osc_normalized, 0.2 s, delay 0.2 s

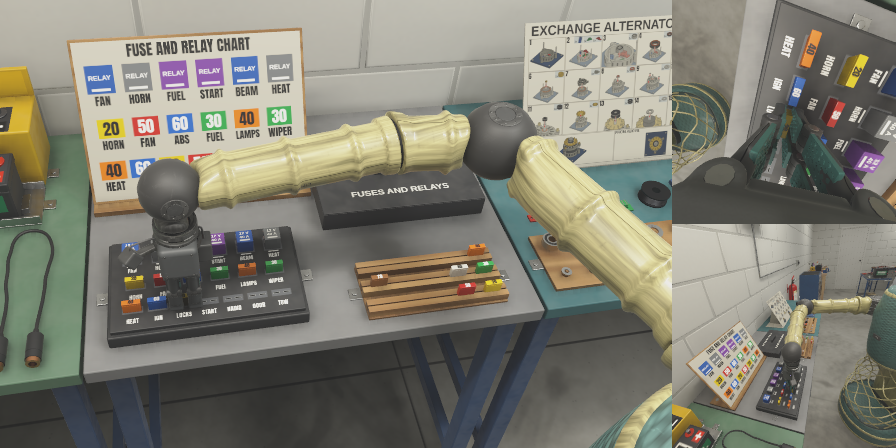R 780 177 855, 0 0 -100, 90 -43 0, 7. Base. Camera 109 450 1747, 53 -46 -71, -60 -79 6

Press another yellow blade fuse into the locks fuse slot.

[0.004, -0.001, 0.001, 0.000, 0.000, 0.000, 0.61, 0.000, 0.000, 0.000]
